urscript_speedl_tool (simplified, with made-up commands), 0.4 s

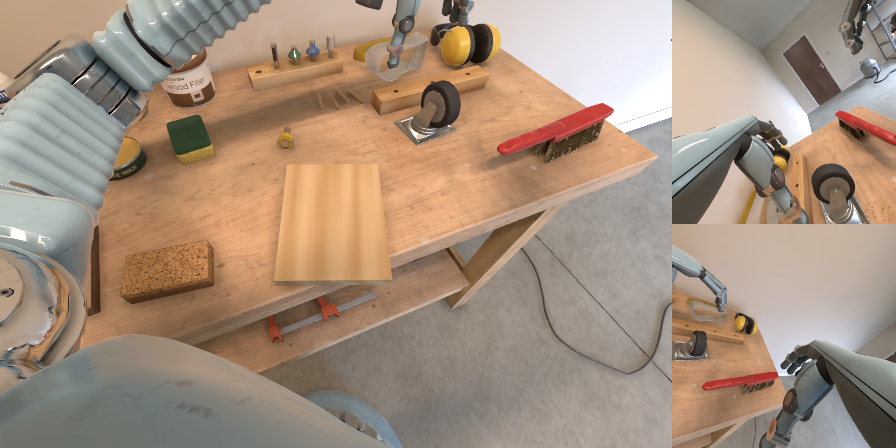R 355 145 284, 0 100 0, 39 0 92, 108, tips 16 23 126, 25 155 127, 7 155 127, -11 156 122, -28 156 103. L 142 218 506, 22 97 10, -81 24 -54, 108, tips 16 -23 126, 25 -155 127, 7 -155 127, -11 -156 122, -28 -156 103. Camera 393, 0 82 57, 100 0 0

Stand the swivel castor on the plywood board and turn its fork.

right: speedl(in_tool([-0.001, 0.000, 0.000, 0.00, 0.00, 0.00]), a=5)
right: rq_move(0)
right: set_thumb([0.000, 0.000, 0.000])
right: set_index([0.000, 0.000, 0.000])
right: set_middle([0.000, 0.000, 0.000])
right: set_ring([0.000, 0.000, 0.000])
right: set_little([0.000, 0.000, 0.000])
left: speedl(in_tool([0.046, -0.056, 0.052, 0.13, -0.03, 0.21]), a=5)
left: rq_move(0)
left: set_thumb([0.000, 0.000, 0.000])
left: set_index([0.000, 0.000, 0.000])
left: set_middle([0.000, 0.000, 0.000])
left: set_ring([0.000, 0.000, 0.000])
left: set_little([0.000, 0.000, 0.000])
